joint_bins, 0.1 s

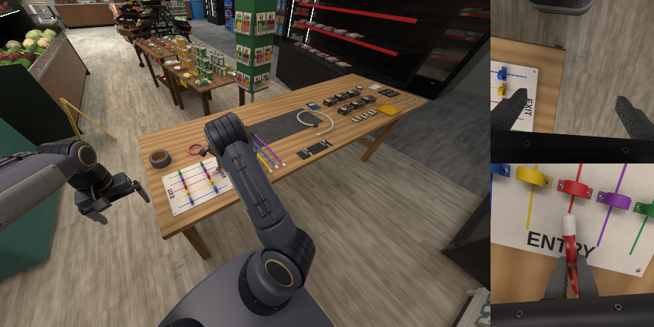R joints -15 55 -41 72 16 58 57, 579 -285 835, 0 1 -100, 97 24 0, 11. L joints -30 23 -9 92 -16 73 27, 444 110 1013, 0 0 -100, 0 100 0, 110. Torso joints 465. Camera 37 -47 1478, 55 -40 -74, -59 -81 0

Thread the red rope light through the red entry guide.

128 129 128 128 129 127 131 0 128 128 128 128 128 128 128 255 128
